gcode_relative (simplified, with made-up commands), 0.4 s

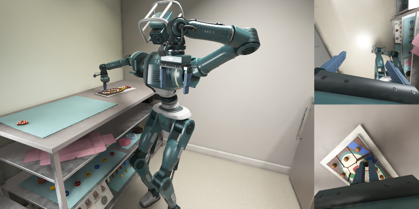R 73 -760 904, 0 0 -100, -17 -99 0, 11. L 318 375 1180, 0 0 -100, 0 -100 0, 110. Base. Camera 801 833 1335, -62 -71 -32, -76 65 3

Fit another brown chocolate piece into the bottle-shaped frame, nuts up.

T1 G91 G1 X0.1 Y0.0 Z-6.9 A0.0 B0.0 C0.0 S9.9
